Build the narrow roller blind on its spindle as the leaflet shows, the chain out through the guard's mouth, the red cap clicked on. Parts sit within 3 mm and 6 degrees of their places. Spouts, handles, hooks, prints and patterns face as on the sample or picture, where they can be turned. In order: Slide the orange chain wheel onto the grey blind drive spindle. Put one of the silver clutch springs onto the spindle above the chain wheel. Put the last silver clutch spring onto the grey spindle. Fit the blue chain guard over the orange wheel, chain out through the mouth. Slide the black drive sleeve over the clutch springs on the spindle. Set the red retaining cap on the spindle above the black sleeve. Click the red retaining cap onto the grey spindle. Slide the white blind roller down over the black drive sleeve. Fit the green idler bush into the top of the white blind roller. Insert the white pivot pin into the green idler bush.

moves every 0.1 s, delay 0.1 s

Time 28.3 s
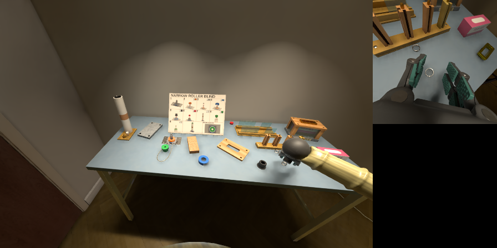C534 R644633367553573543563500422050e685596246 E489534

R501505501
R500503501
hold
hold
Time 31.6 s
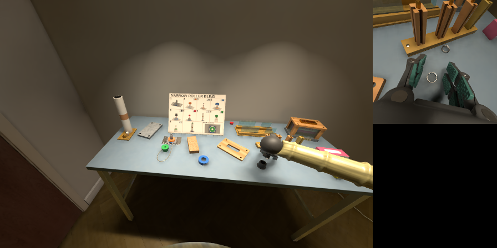C534 R628641383551572547568500427050e683584271 E489534

R499505500
R499505499
R499504500
R500504500
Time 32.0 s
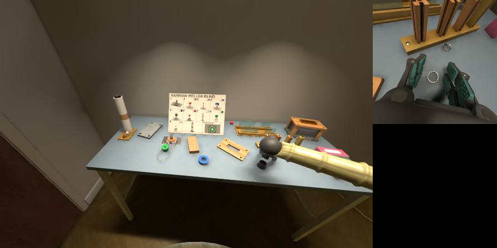C534 R628643383551572547568500427050e683583272 E489534

R500505500
R499499500
hold
R500500500
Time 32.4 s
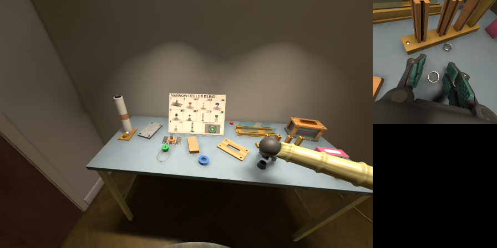C534 R628643384551572547568500427050e683583272 E489534

hold
hold
hold
R500499500
R500498499500500500466
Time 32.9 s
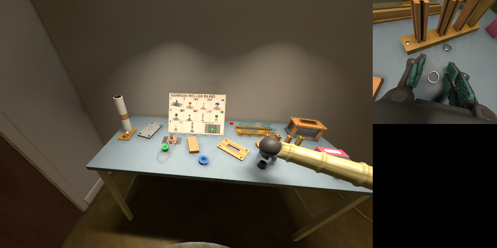C534 R628643383551572547568500427050e683583272 E489534

hold
R499498500
hold
hold
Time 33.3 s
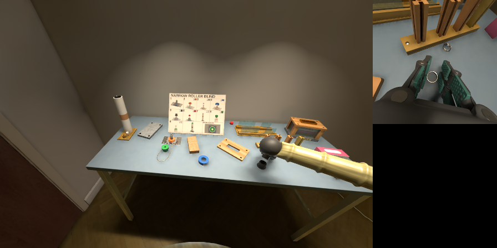C534 R628643383551573547568500427026e683584272 E489534

hold
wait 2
R499495500
R499488500
R499478500
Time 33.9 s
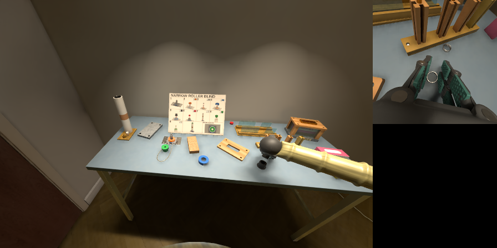C534 R628641383550573547568500427025e683584272 E489534

R496470500
R486464502500498500500
R474463506500496499500
R462472509500494499500
